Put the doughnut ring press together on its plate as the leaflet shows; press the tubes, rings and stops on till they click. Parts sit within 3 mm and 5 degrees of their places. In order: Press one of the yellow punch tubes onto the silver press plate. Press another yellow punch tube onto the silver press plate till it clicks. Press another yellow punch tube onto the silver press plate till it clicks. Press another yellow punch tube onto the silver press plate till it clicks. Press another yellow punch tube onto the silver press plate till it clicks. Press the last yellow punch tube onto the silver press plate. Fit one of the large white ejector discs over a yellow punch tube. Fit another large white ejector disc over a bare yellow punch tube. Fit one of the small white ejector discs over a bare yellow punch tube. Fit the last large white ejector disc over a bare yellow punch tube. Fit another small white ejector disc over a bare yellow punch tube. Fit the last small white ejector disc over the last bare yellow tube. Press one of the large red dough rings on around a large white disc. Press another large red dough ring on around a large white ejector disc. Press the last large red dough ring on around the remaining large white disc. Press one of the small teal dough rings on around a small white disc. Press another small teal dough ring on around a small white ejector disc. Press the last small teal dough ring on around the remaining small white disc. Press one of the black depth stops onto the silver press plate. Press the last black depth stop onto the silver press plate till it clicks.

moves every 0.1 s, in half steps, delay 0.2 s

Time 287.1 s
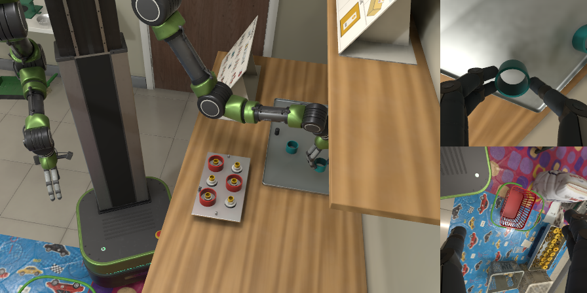C546 R361806493510594467529466411126t500425646i512574647m488574647e335724573 L599776503500600499597500523039t500528645i512472647m488472647e504733530

L381478439501488502500t500491497m500507498
L380482438501488502500t500491498i500508498
L380488438501488502500
L378492438501488502500
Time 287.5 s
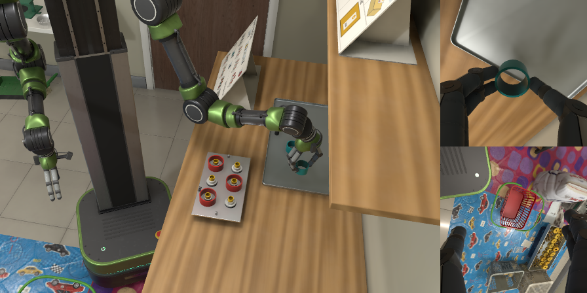C546 R361806493510594467529466411126t500425646i512574647m488574647e335725573 L580770493501600499595500530039t500528645i512472647m488472647e492738529

L378496438501486502500
L378500438501486502500
L378502438501486502500
L378504438501488502500
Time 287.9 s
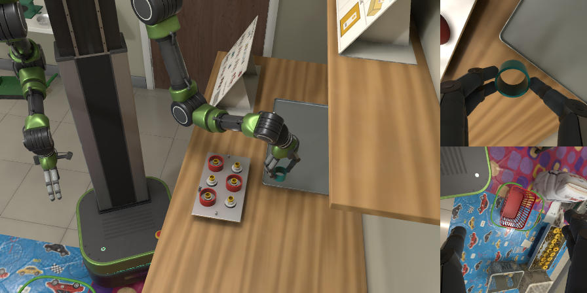C546 R361806493510594467529466411126t500425646i512574647m488574647e335724573 L559768483500600500593500537039t500528645i512472647m488472646e482741529

L378506438501488502500
L381510439501488502500
L389514442500488500500
L412518454
